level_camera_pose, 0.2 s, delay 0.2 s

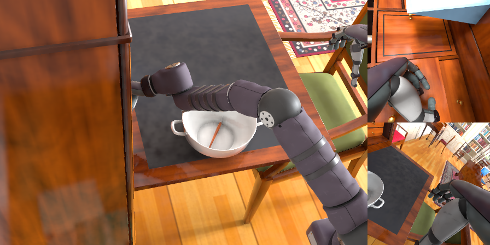R 492 934 871, 0 100 0, -25 0 97, 114, tips 15 -24 137, 21 109 141, 4 109 141, -13 110 136, -28 111 118. L -143 1200 858, -55 61 -57, 76 7 -65, 8, tips 16 -24 121, 16 -60 123, 6 -35 80, -9 -32 70, -22 -31 62. Camera 1336, 6 82 58, 100 -7 0
R623733468500600500475500597114t500500500i500500500m500500500r500500500l500500500 L464800465445561443576507435008t500500500i500500500m500500500r500500500l500500500

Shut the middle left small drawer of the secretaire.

L455800462445561443575507435009t501500501i499498501l500499500
